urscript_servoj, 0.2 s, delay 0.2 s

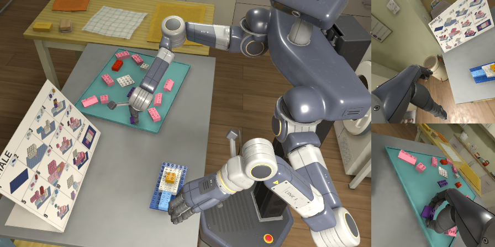R joints 12 87 -109 69 71 -100 142, 539 -152 30, 0 0 -100, 12 -99 0, 30, tips 15 23 124, 24 68 125, 6 69 125, -10 40 66, -21 39 60. L joints 89 81 -48 108 85 -97 13, 391 405 280, 0 0 -100, -100 0 0, 96, tips 15 12 123, 21 -106 124, 4 -106 125, -13 -107 122, -28 -104 102. Torso joints 546. Base. Camera 508 794 1034, -13 -66 -74, -99 13 5
servoj([0.2083, 1.5231, -1.9104, 1.2051, 1.2436, -1.7383, 2.4739]) # right
rq_move(175) # right
set_thumb([0.015, 0.023, 0.124]) # right
set_index([0.024, 0.068, 0.125]) # right
set_middle([0.006, 0.069, 0.125]) # right
set_ring([-0.010, 0.040, 0.066]) # right
set_little([-0.021, 0.039, 0.060]) # right
servoj([1.5598, 1.4188, -0.8390, 1.8895, 1.4750, -1.6866, 0.2264]) # left
rq_move(0) # left
set_thumb([0.015, 0.012, 0.123]) # left
set_index([0.021, -0.106, 0.124]) # left
set_middle([0.004, -0.106, 0.125]) # left
set_ring([-0.013, -0.107, 0.122]) # left
set_little([-0.028, -0.104, 0.102]) # left
set_torso([0.546])
set_base([0.000, 0.000, 0.0000])

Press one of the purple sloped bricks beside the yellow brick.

servoj([0.2110, 1.5308, -1.9041, 1.2111, 1.2469, -1.7464, 2.4722]) # right
rq_move(226) # right
set_thumb([0.017, 0.050, 0.116]) # right
set_index([0.022, 0.056, 0.122]) # right
set_middle([0.005, 0.055, 0.121]) # right
set_ring([-0.010, 0.040, 0.061]) # right
set_little([-0.020, 0.040, 0.055]) # right
set_base([0.000, 0.000, 0.0001])
